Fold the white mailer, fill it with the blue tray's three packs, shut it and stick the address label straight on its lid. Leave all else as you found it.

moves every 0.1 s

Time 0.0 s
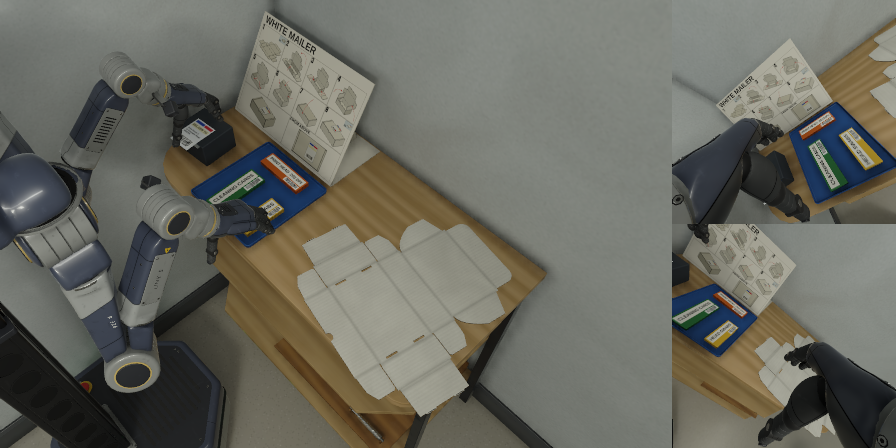C554 R449731409500600500570500571096t515488623i521606624m504606625r487607622l472604602e407743353 L420731485500600500430500429096t515512623i521394624m504394625r487393622l472396602e358735435

R498499500 L498499500
B500498500
B499493500
B497485499
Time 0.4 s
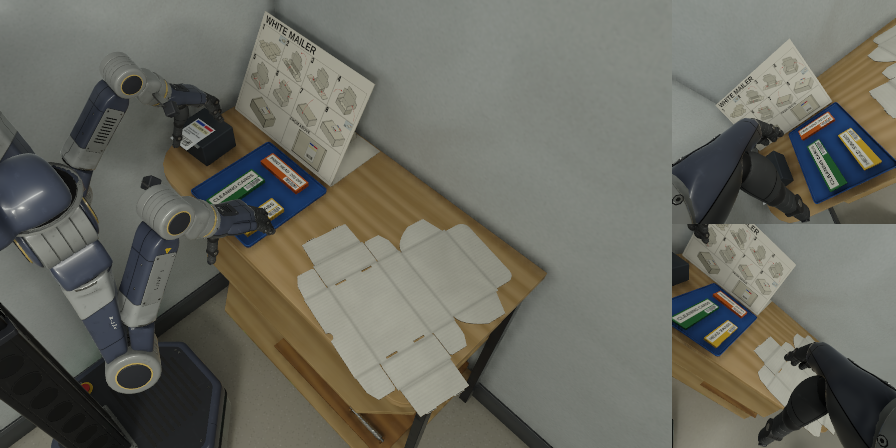C554 R450731408500600500570500571096t515488623i521606624m504606625r487607622l472604602e408743352 L420731484500600500430500429096t515512623i521394624m504394625r487393622l472396602e359735434

B495477499
B494471499
B492464499
L501500498 B491458498
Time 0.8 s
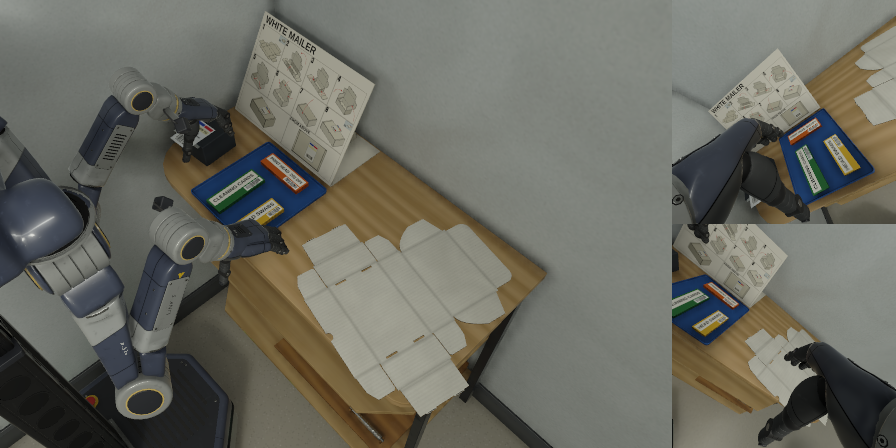C554 R457731397500600500571500571096t515488623i521606624m504606625r487607622l472604602e415743341 L427731473500600500429500429096t515512623i521394624m504394625r487393622l472396602e366735424

B490453498
B490449498
R500500499 B489445498
B488442498
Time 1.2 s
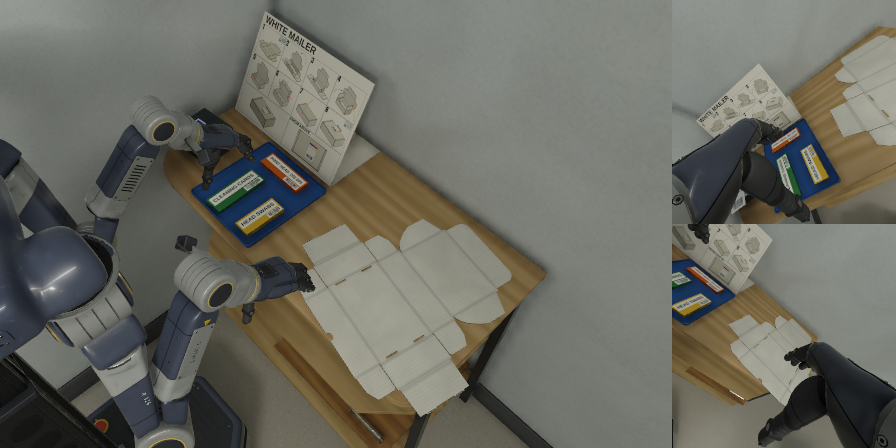C554 R471731375500600500571500570096t515488623i521606624m504606625r487607622l472604602e428743322 L443731451500600500429500430096t515512623i521394624m504394625r487393622l472396602e379735405

B488440498
B488438497
B487438497
B487439497
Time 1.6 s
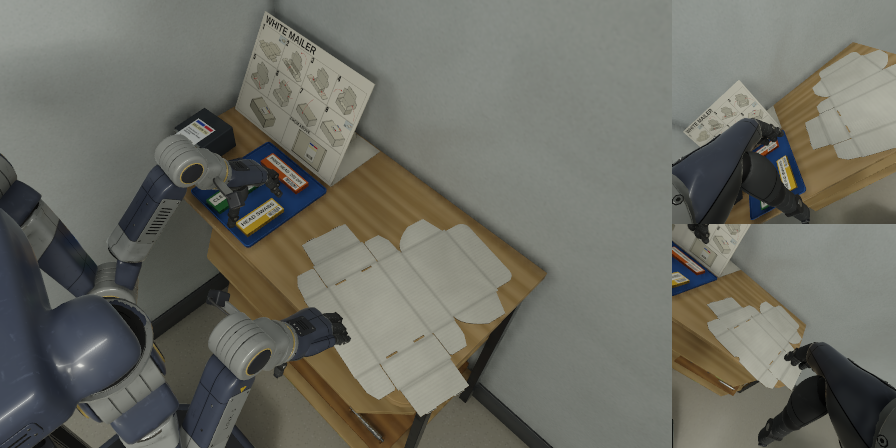C554 R487731350500600500572500570096t515488623i521606624m504606625r487607622l472604602e442743298 L459731426500600500428500430096t515512623i521394624m504394625r487393622l472396602e394735381

B488440498
B488442498
B489445498
B490449498
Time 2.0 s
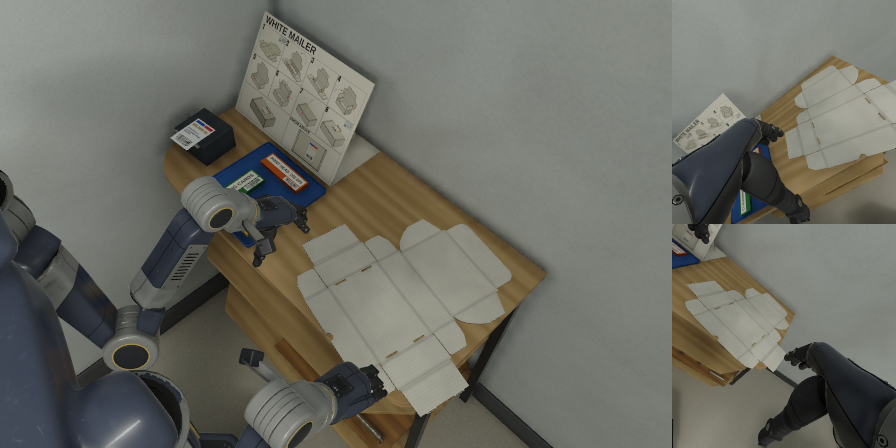C554 R501731328500600500572500569096t515488623i521606624m504606625r487607622l472604602e456743276 L473731404500600500428500431096t515512623i521394624m504394625r487393622l472396602e409735359

B490454498
B491460498
B493466499
B495472499
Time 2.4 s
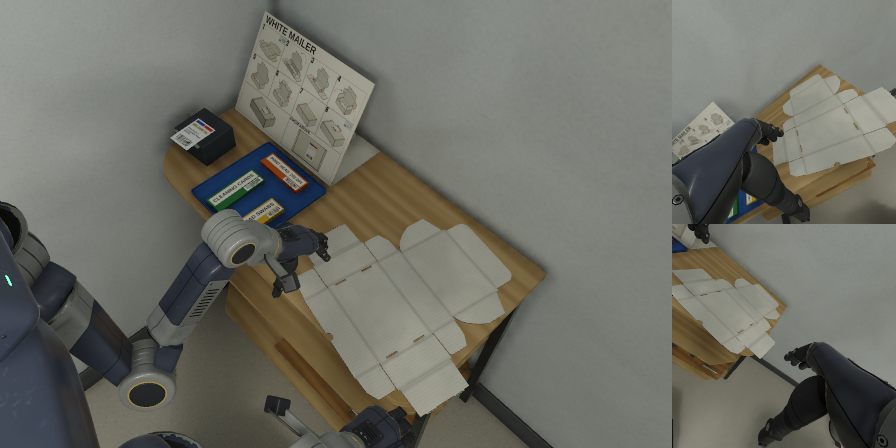C554 R510731312500600500572500569096t515488623i521606624m504606625r487607622l472604602e466743259 L483731389500600500428500431096t515512623i521394624m504394625r487393622l472396602e419735343

B496478499
B497486499
B498493500
hold
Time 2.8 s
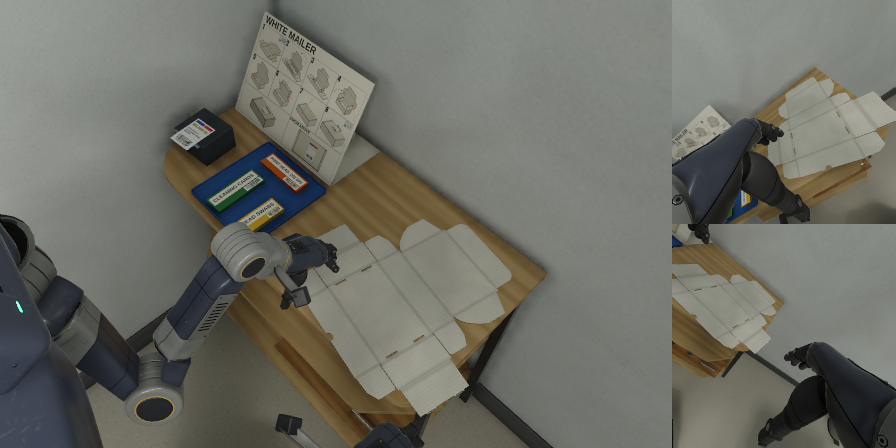C554 R513731307500600500573500569096t515488623i521606624m504606625r487607622l472604602e470743253 L486731384500600500427500431096t515512623i521394624m504394625r487393622l472396602e423735337

hold
hold
hold
hold
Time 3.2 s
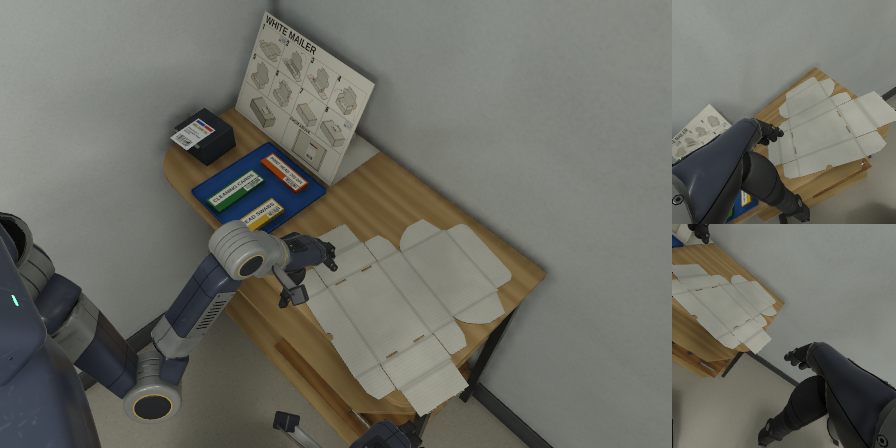C554 R513731308500600500573500569096t515488623i521606624m504606625r487607622l472604602e470743253 L485731385500600500427500431096t515512623i521394624m504394625r487393622l472396602e422735337

hold
Ri499500500m500490500r500497501
Ri497500500m500466493r500476499l501488505
Ri495500500m501445471r501442481l505457504
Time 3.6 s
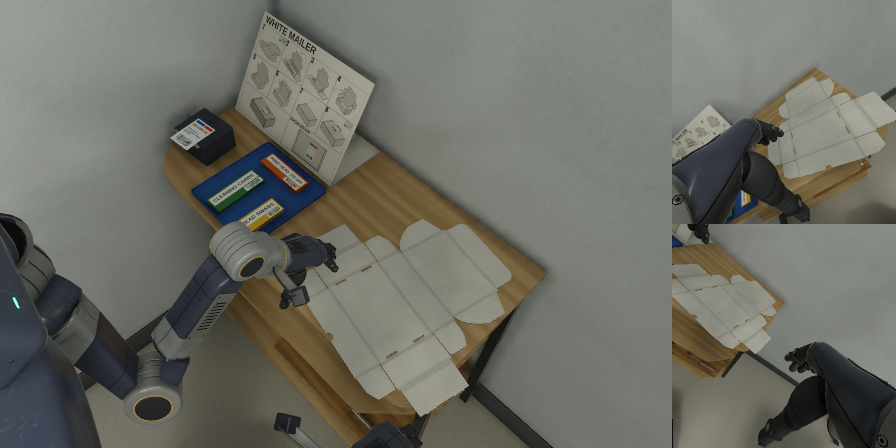C554 R513731308500600500573500569091t515488623i519606624m504582622r487590622l473597606e470743253 L486731385500600500427500431096t515512623i521394624m504394625r487393622l472396602e422735337

Ri495500500m502451457r502440455l507437480
Rm502473462r502462451l505450456
Rm501492480r501489467l503478458
Rm501497492r501499489
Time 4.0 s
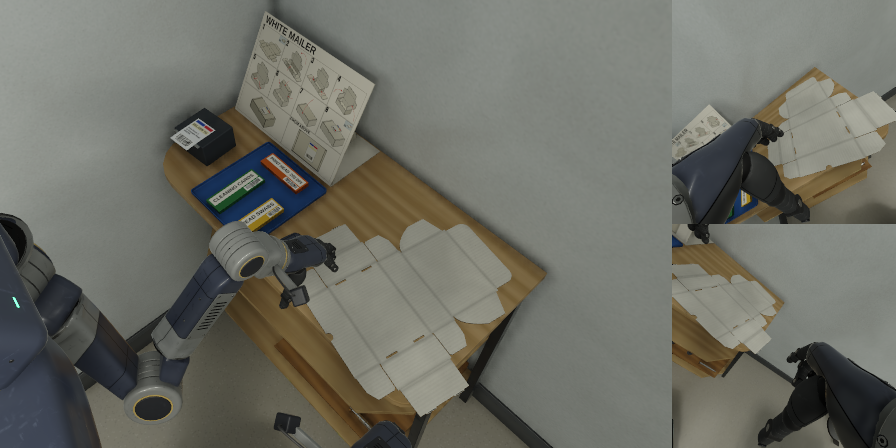C554 R513731308500600500573500569072t515488623i515605624m506544579r489539571l479538565e470743253 L486731385500600500427500431096t515512623i521394624m504394625r487393622l472396602e422735337

Rm500500494r501500497
Rr501500498l501500498
Rl500500498
Rr500500498l500500498
Rr500500498
Rl500500499
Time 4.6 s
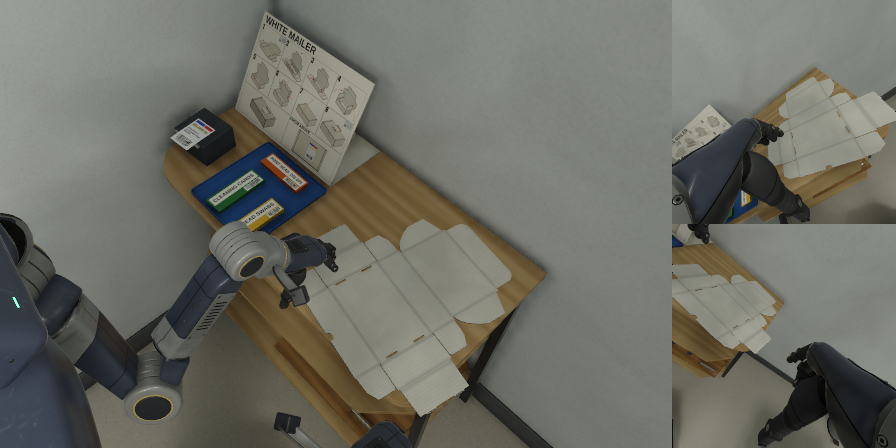C554 R513731308500600500573500569072t515488623i515605624m506544574r491539567l479538561e470743253 L486731385500600500427500431096t515512623i521394624m504394625r487393622l472396602e422735337

Rl500501499
Rr500501499 Li499500500m500505500r500501500
Li497500500m500529496r500518501l500505503
Li496500500m501553477r501547490l503533506
Li495500500m502553460r502563461l507560489
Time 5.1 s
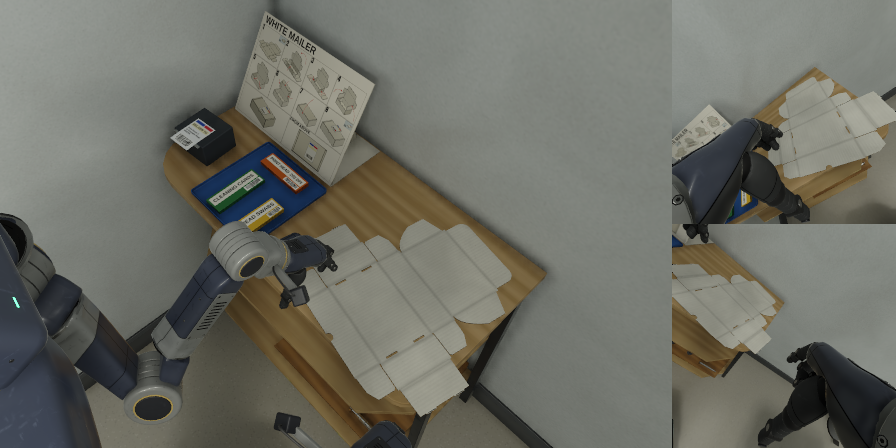C554 R513731308500600500573500569072t515488623i515605624m506544574r491540567l479539560e470743253 L486731385500600500427500431093t515512623i519394624m504413624r488405623l472399604e422735337

Lm502531455r502544450l507557460
Lm501511471r501518457l502530454
Lr501502480l501506472
hold
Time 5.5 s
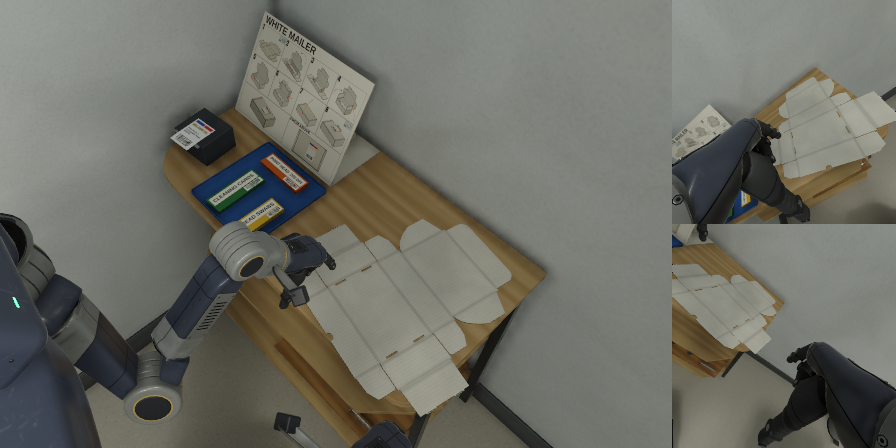C554 R513731308500600500573500569072t515488623i515605624m506544574r491540566l479539560e470743253 L486731385500600500427500431072t515512623i515395624m506456575r490460568l478462564e422735337

Lr500500498l501500498
Ll501500498
Lr500500499
Ll500500498
hold
hold
Ll500499499
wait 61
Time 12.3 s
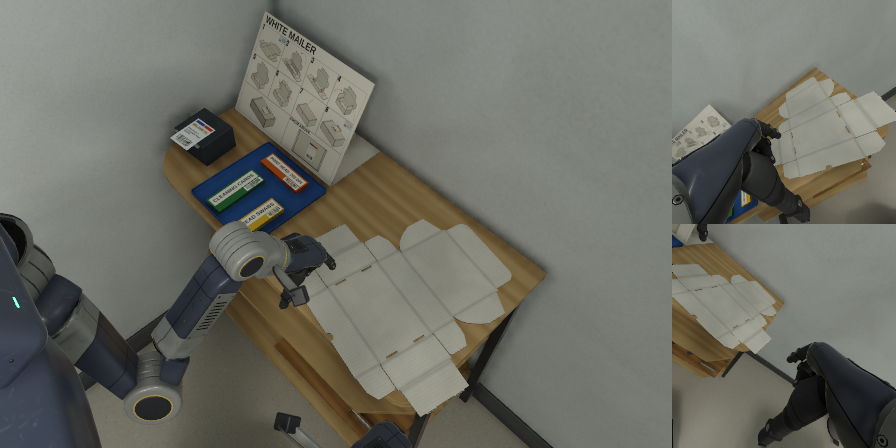C554 R513731308500600500573500569072t515488623i515605624m506544574r491540566l479539560e470743253 L486731385500600500427500431072t515512623i515395624m506457575r490460566l478461560e422735337

R511497514499501501500t500505502i500490502 L503497519499501501500t500495502i500510502
R525494528499503502500t500512502i500483502 L509494538499503501500t500488502i500517502
R533492535499504501500t500511501i500484501 L514493548499504502500t500489501i500516501
R534492537499504501500t500512500i500489500 L514493549499504502500t500488500i500511500
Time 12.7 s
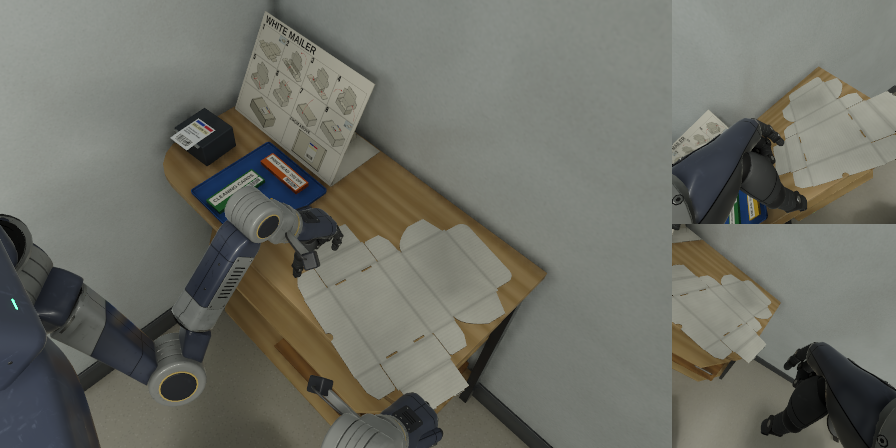C554 R524729319497600498575503566052t515499625i515588626m506544574r491540566l479539560e490735252 L491728401497600498425496435052t515501625i515412626m506457575r490460566l478461560e432730343

R533491538499504502500t500509500i500489500e550473518 L512492549498504501500t500491500i500511500
R531491536499504502500t500511500i500488500e543473521 L510491548498504501500t500489500i500512500
R531491535499504501500t500511500i500490500e536475524 L510490548499504501500t500489500i500510500
R532491535499504501500t500510500e531476527 L512491548500503501500t500490500
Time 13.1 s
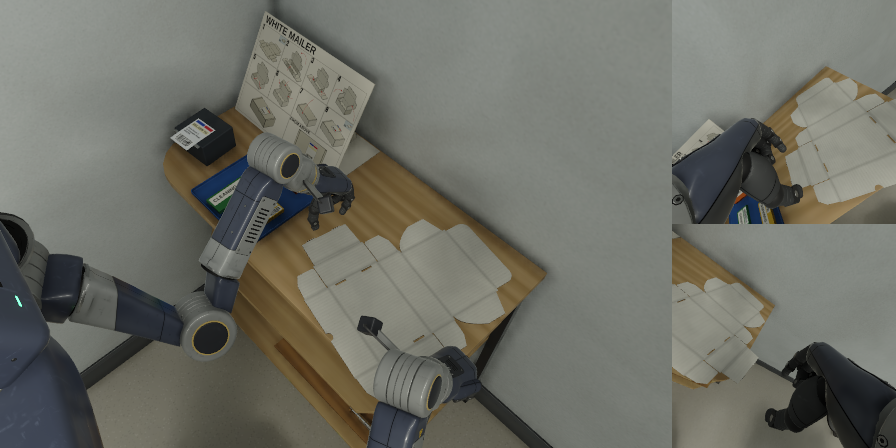C554 R539725336494600496579508561033t515512625i515576626m506544574r491540566l479539560e510724261 L496725422494600496421492439032t515488625i515424626m506457575r490460566l478461560e443719357

R533492535499504501500t500509500e526475528 L513492548499503501500t500491500
R534492536499504501500t500504500i500492499r499500499l500500499 L513492548499504502500t500496500i500508499m500500499r500500499l501500499
R534492536499504501500t500499500i500499500 L512492548499504502500t500501500i500501500m500499500r500499500l501500500
R533493535499504501500t500502500i500501500 L512492548499504501500t500498500r500500501
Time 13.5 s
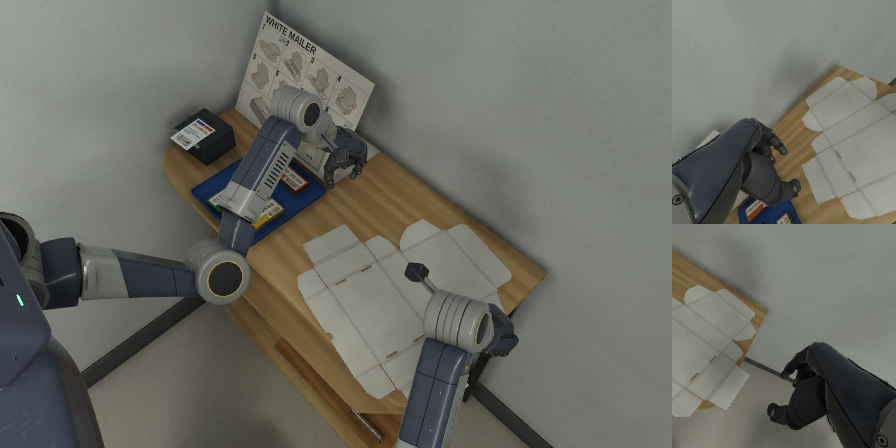C554 R554722352490599494582512556026t515517625i515572625m506544574r490540566l479539559e520712275 L502722444490599493418488444026t515483625i515428625m506457574r490460566l479461559e448705374

R530493531499504501500 L511492544499503500500r500500501
R527493528499503501500 L510493539500503500500
R522495522499503500500e507478523 L508494531500503501500
R512498510 L504496516
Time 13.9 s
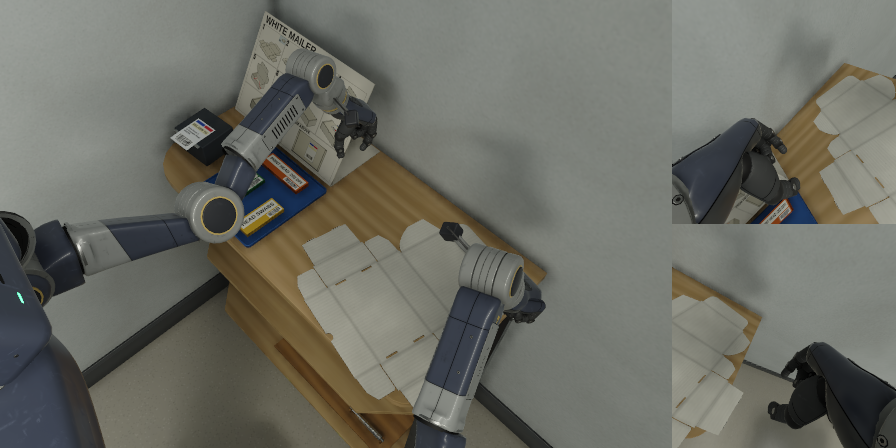C554 R565719364488599492584514552024t515519625i515574625m506544574r490540566l478539559e525701288 L506719460487599492415485449025t515481625i515426626m506456574r490460567l479461560e445688392

R503499501 L500498503
hold
hold
hold
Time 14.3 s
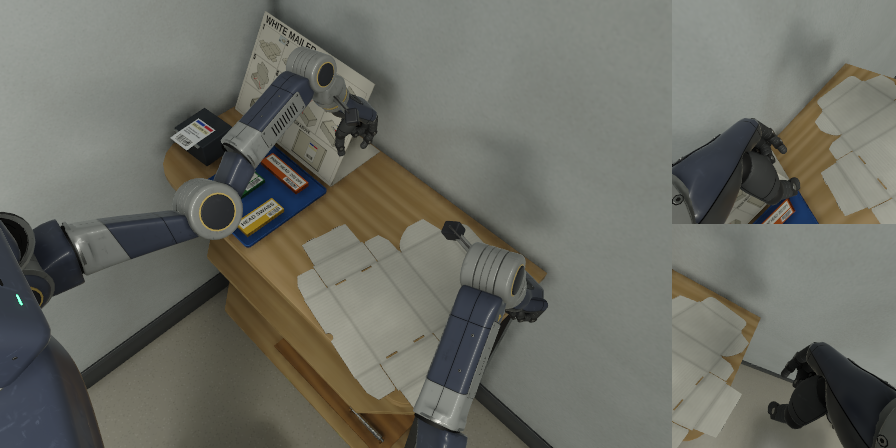C554 R565719364488599493584514552024t515519625i515574625m506544574r490540566l478539559e525701288 L507719460488599493415486448025t515481625i515426626m506456574r490460567l479461560e445686393

hold
hold
R498500499 L497500499
hold
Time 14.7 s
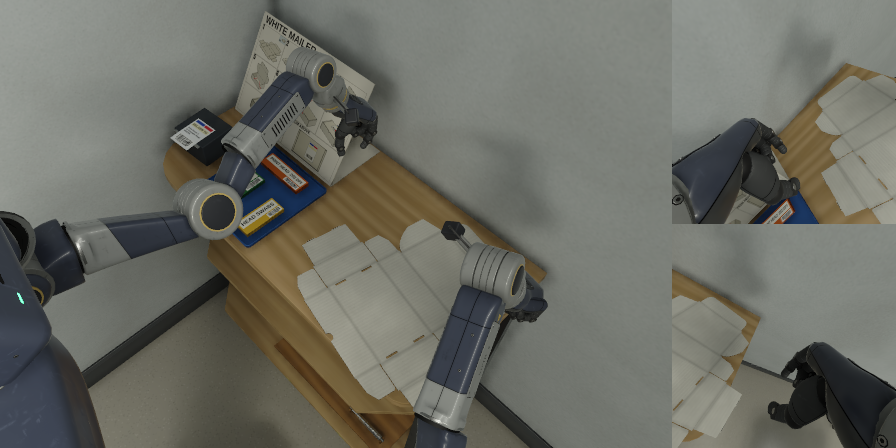C554 R565719364489599493584514552024t515519625i515574625m506544574r490540566l478539559e525701288 L506719460488599493416486448025t515481625i515426626m506456574r490460567l479461560e445687393

L498499498
hold
hold
R499501500 L498501499
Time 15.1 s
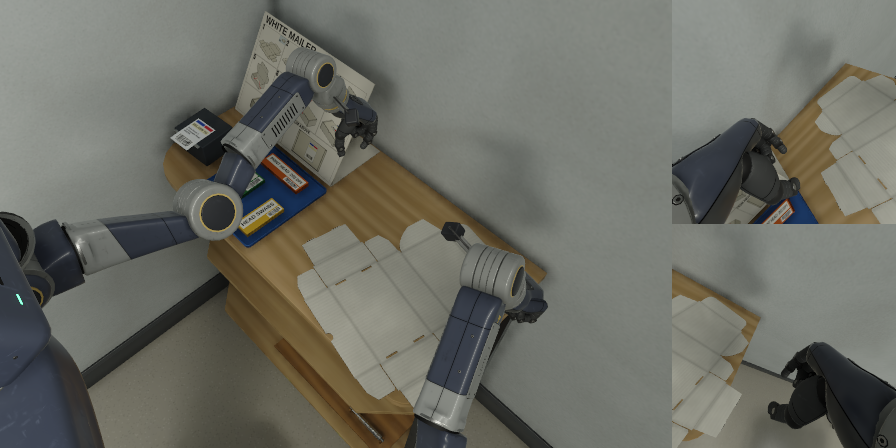C554 R565719364489599493584514552024t515519625i515574625m506544574r490540566l478539559e525701288 L507719460488599493416486448025t515481625i515426626m506456574r490460567l479461560e445687393

R499504500e500503502 L498504499e500502500
R498509499e501509502 L498509499e501507501
R498513499e501514502 L499514499e500512502
R499517500e500517502 L499517499e499516502
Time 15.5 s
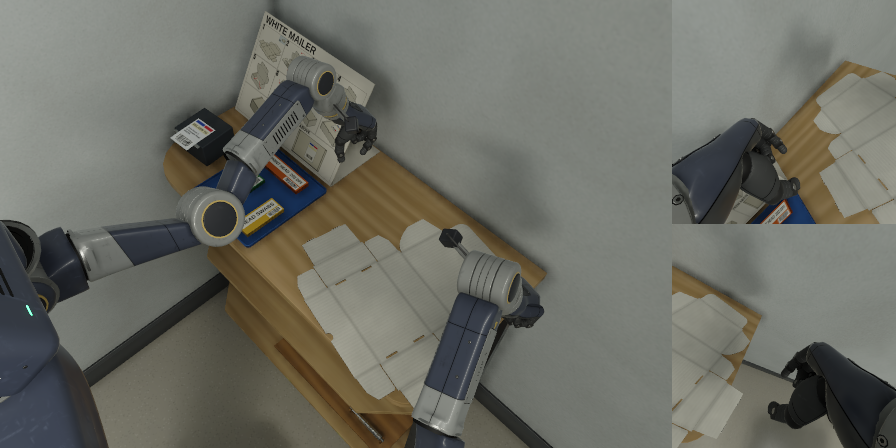C554 R565725364489599493584514552024t515519625i515574625m506544574r490540566l478539559e525705288 L507725460488599493415486449025t515481625i515426626m506456574r490460567l479461560e446691392

R499521500e499520502 L498520499e499519502
R498525499e499523502 L498525499e499522501
R498526499e499524501 L498527499e499523501
R499524499e499523502 L498525499e498522502
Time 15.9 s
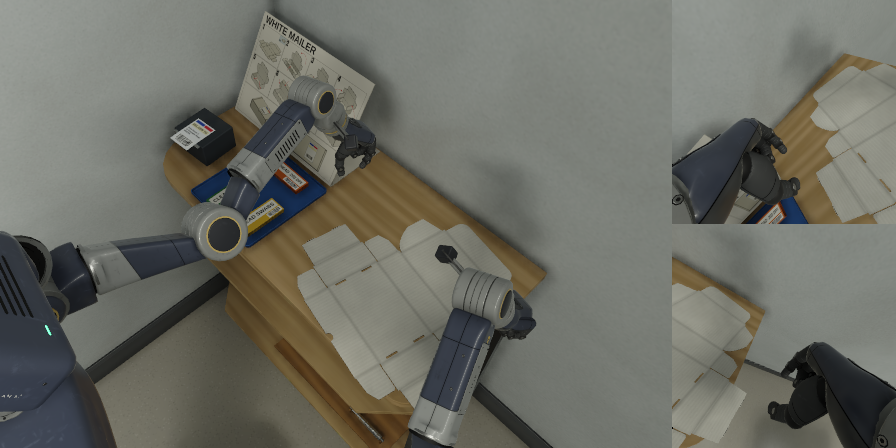C554 R565736364489599493584514552024t515519625i515574625m506544574r490540566l478539559e525715288 L507736460488599493415486448025t515481625i515426626m506456574r490460567l479461560e445701392

R499520500e500519502 L498520499e499519503
R499519500e500518502 L498518499e499518502
R499519499e500519502 L498519499e499518502
R498520499e500520502 L498521499e499519502
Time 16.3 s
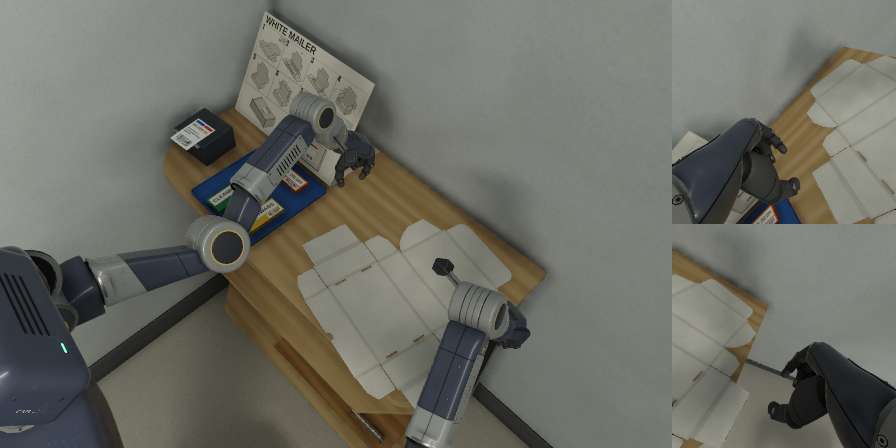C554 R565745364489599493584514552024t515519625i515574625m506544574r490540566l478539559e524725288 L507745460488599493415486448025t515481625i515426626m506456574r490460567l479461560e445710392

R498519499e500520502 L498520499e499519502
R499520499e500520502 L498520499e499519502
R499521500e500520502 L498520500e499519502
R499521500e500521502 L498521499e499519502
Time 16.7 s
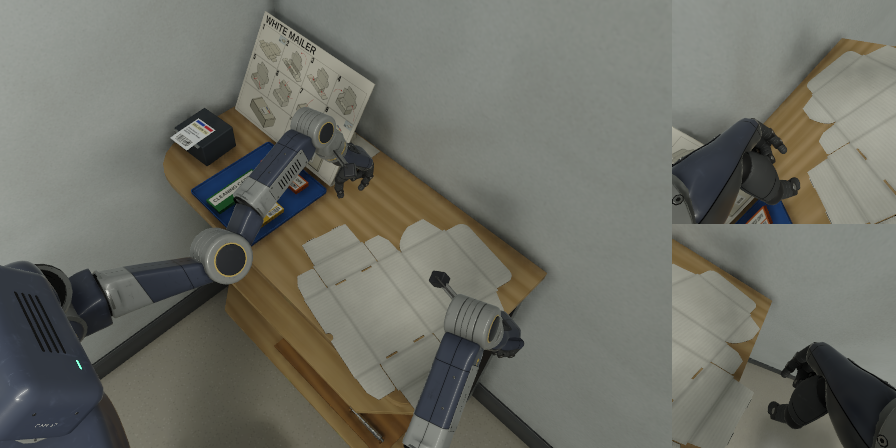C554 R565755364489599493584514552024t515519625i515574625m506544574r490540566l478539559e524734288 L506754460488599493415486448025t515481625i515426626m506456574r490460567l479461560e445720392

R499519500e500520502 L499519499e499519502
R498521499e500521502 L499521499e499520502
R498521499e500521502 L498522499e499520502
R499520499e500520502 L498521499e499519502
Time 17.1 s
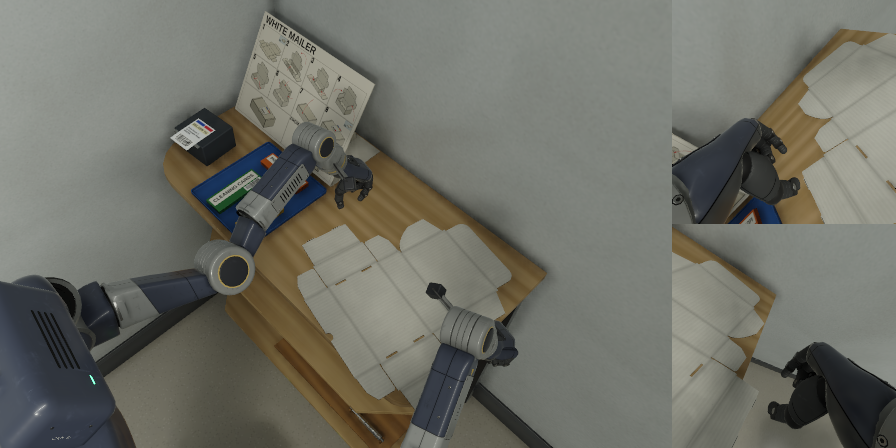C554 R565763364488599493584514552024t515519625i515574625m506544574r490540566l478539559e524744288 L506763460488599493416486448025t515481625i515426626m506456574r490460567l479461560e445729392

R499519500e500519502 L499519499e499518502
R499520500e500519502 L498519499e499519502
R499520500e500519502 L498520499e499519502
R499519499e500519502 L499519499e499518502
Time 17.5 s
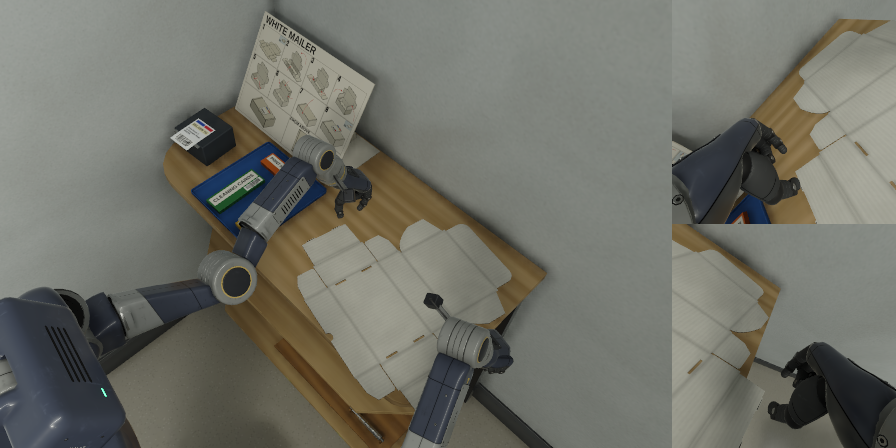C554 R565773364489599493584514552024t515519625i515574625m506544574r490540566l478539559e524753288 L506773460488599493415486448025t515481625i515426626m506456574r490460567l479461560e445739392

R498519499e500520502 L499519500e500518502
R499519499e500520502 L498520500e500519502
R499517500e501519503 L498518499e500519502
R499514500e501516503 L499513499e500516502
